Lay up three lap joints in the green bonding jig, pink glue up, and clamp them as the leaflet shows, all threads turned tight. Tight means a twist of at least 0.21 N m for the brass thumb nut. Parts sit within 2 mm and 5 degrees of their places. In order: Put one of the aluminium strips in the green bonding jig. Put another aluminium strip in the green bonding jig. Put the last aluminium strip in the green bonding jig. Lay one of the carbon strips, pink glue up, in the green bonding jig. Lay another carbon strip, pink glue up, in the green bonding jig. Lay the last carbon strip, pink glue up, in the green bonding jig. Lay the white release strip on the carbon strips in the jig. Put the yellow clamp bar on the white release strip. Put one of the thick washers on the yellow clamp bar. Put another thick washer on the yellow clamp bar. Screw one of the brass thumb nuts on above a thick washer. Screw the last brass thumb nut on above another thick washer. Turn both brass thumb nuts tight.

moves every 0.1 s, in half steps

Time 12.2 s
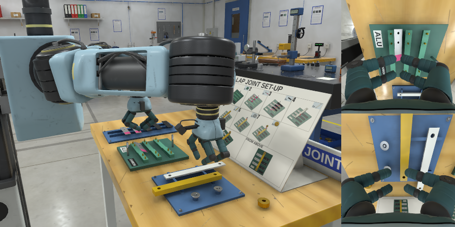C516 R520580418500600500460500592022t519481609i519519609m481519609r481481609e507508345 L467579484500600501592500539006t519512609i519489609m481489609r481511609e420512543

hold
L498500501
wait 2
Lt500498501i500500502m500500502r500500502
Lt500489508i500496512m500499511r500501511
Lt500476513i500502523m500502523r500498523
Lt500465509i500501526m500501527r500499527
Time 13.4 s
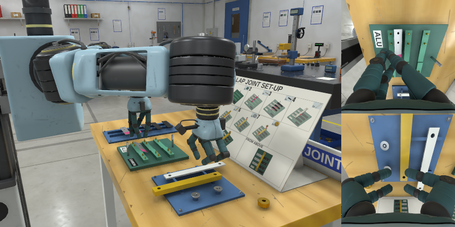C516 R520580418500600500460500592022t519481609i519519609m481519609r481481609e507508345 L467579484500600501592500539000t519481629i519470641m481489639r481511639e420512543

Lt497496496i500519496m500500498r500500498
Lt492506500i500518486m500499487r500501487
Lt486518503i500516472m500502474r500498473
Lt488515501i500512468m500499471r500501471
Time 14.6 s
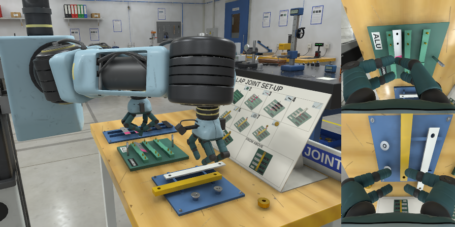C516 R520580418500600500460500592022t519481609i519519609m481519609r481481609e507508345 L467582485500600501595500532000t502499631i519486606m481487606r481512606e420513543

L497562509498540501500i500501499
L495556506498528501500
L497540505499514498500
L499524503e502502499
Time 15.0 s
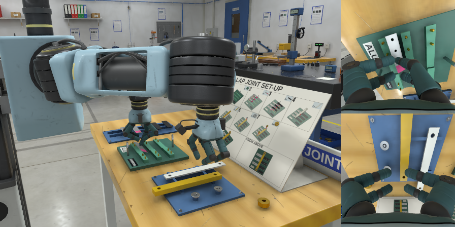C516 R520580418500600500460500592022t519481609i519519609m481519609r481481609e507508345 L467592486499600500599501514000t501500632i519487606m481487606r481512605e420518543

L501514502e502502499
L499510503e502500499
L497512505
L496514508
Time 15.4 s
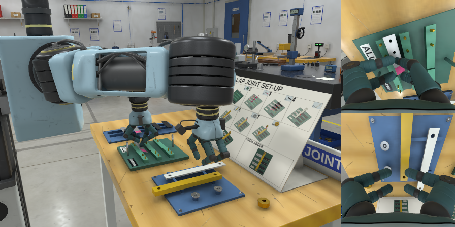C516 R520580418500600500460500592022t519481609i519519609m481519609r481481609e507508345 L468593486501600500599499514000t501498632i519487606m481487606r481512605e420517543

L493516511t500502501
L489516512
L488516514t500502501
L485516517
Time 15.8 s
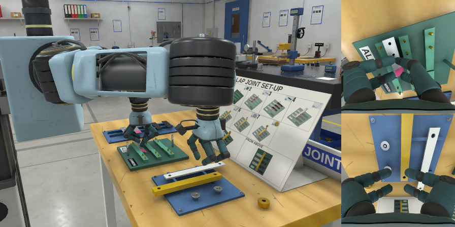C516 R520580418500600500460500592022t519481609i519519609m481519609r481481609e507508345 L467593488501600500599499513000t501500632i519487606m481487606r481512605e419517544

L484514522
L483514524
L483508526
L483508526
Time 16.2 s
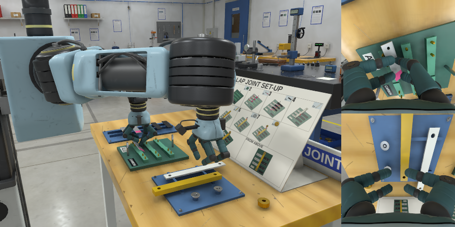C516 R520580418500600500460500592022t519481609i519519609m481519609r481481609e507508345 L466594492501600500599499514000t501500632i519487606m481487606r481512605e415517545

L483508526
L483508526
L483508526
L485508526
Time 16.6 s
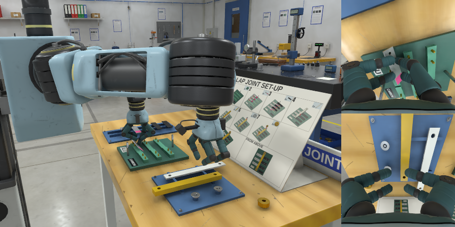C516 R520580418500600500460500592022t519481609i519519609m481519609r481481609e507508345 L464594496501600500599499513000t501499632i519487606m481487606r481512605e411517547

L488506523
L490506516
L493506511
L494506506
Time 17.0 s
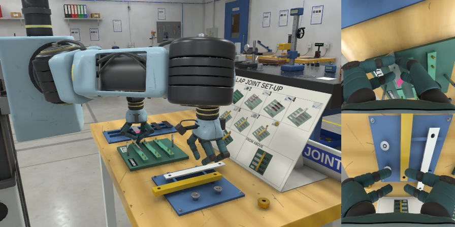C516 R520580418500600500460500592022t519481609i519519609m481519609r481481609e507508345 L462594498501600500599499514000t501498632i519487606m481487606r481512605e408517548

hold
Lt501503501
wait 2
L501494504
L509482501501502502500
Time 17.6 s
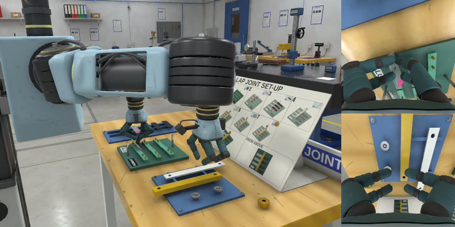C516 R520580418500600500460500592022t519481609i519519609m481519609r481481609e507508345 L462594499500600500599500514000t502499632i519487606m481487606r481512605e408517548

L514460485500522500500
L518448463500548500500t499500500
L521456441500584500500t499499500e555478482
L526478424500610500500e575484472
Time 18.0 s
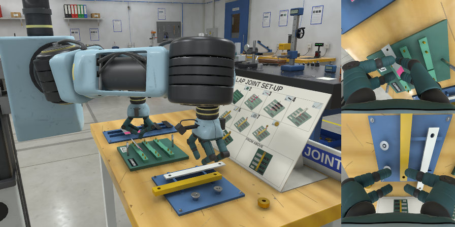C516 R520580418500600500460500592022t519481609i519519609m481519609r481481609e507508345 L465588495500600500600500496000t501501633i519487606m481487606r481512605e413514546

L530494417500620500500e585490463
L532502414500608500500
L524508431498572501500
L515516453
